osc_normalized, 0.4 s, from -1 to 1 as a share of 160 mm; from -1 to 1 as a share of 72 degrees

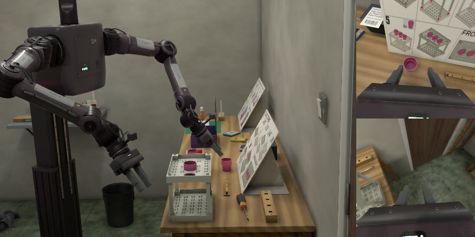R 548 -320 216, 64 -4 -77, -6 -100 0, 34. L 512 420 104, 56 31 -77, 48 -88 0, 65. Base. Camera 1325 -1576 787, -44 87 -23, 90 44 -5

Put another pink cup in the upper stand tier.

[0.000, 0.001, 0.000, -0.002, 0.000, 0.000, 0.38, -0.008, 0.112, -0.062, 0.001, -0.002, 0.027, -0.24, 0.000, 0.000, 0.000]
